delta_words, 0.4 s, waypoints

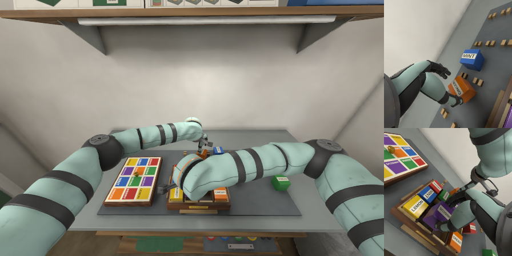R -7 412 264, 0 100 0, 1 0 100, 41, tips 13 11 105, 20 64 105, 5 64 106. L 48 456 489, 0 100 0, -40 0 -92, 58, tips 13 -4 105, 20 -75 105, 6 -74 105. Base. Camera 539, 0 56 83, 100 1 0

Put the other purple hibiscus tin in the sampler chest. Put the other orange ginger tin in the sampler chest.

R down 1 away 1 tipaway 0 close 15t499512499i500494499m500494499 L down 4 ccw 1 open 1t500500500i500500500m500500500 B500500500
